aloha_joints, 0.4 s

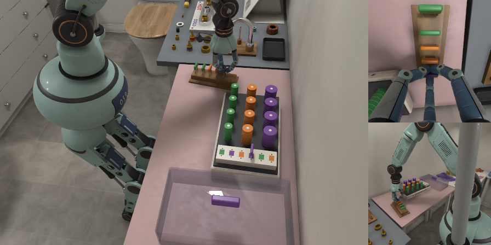R joints -18 30 112 -5 31 -29, 421 141 67, 0 0 -100, 63 77 0, 7, tips 0 -7 147, 8 5 146, -16 10 146. Torso joints 278. Base. Camera 499 -810 814, -17 65 -74, 98 18 -7
[-0.310, 0.530, 1.947, -0.086, 0.541, -0.505, 0.05, 0.000, -0.007, 0.147, 0.008, 0.005, 0.146, -0.016, 0.010, 0.146, 0.278, 0.000, 0.000, 0.000]

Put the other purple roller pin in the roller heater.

[-0.265, 0.376, 1.937, -0.059, 0.701, -0.579, 0.00, 0.000, 0.001, 0.141, -0.005, -0.003, 0.138, -0.002, 0.001, 0.139, 0.278, 0.000, 0.000, 0.000]
